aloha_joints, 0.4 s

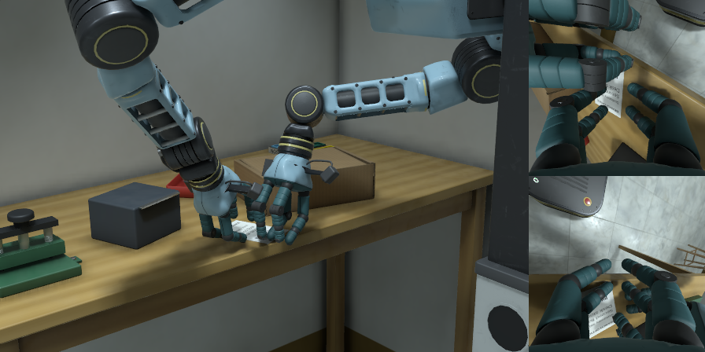R joints 24 1 -57 70 43 -70 -60, 353 105 824, -15 41 -90, -25 87 43, 12, tips 19 -15 131, 19 14 131, -19 14 131, -19 -13 131. L joints 52 53 -103 94 81 -14 -31, 417 142 831, 25 -56 -79, -34 71 -62, 27, tips 19 22 131, 19 -21 131, -19 -21 131, -19 21 131. Torso joints 843. Base. Camera -599 816 1274, 78 -56 -28, -59 -81 -2
[0.902, 0.925, -1.800, 1.642, 1.421, -0.251, -0.535, 0.24, 0.019, 0.022, 0.131, 0.019, -0.021, 0.131, -0.019, -0.021, 0.131, -0.019, 0.021, 0.131, 0.411, 0.013, -0.999, 1.223, 0.748, -1.224, -1.042, 0.11, 0.019, -0.015, 0.131, 0.019, 0.014, 0.131, -0.019, 0.014, 0.131, -0.019, -0.013, 0.131, 0.843, 0.000, 0.000, 0.000]

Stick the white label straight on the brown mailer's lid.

[0.902, 0.925, -1.800, 1.643, 1.418, -0.251, -0.532, 0.24, 0.019, 0.021, 0.131, 0.019, -0.022, 0.131, -0.019, -0.020, 0.131, -0.019, 0.021, 0.131, 0.399, 0.031, -0.972, 1.227, 0.802, -1.207, -1.095, 0.11, 0.019, -0.015, 0.131, 0.019, 0.014, 0.131, -0.019, 0.015, 0.131, -0.019, -0.015, 0.131, 0.843, 0.000, 0.000, 0.000]
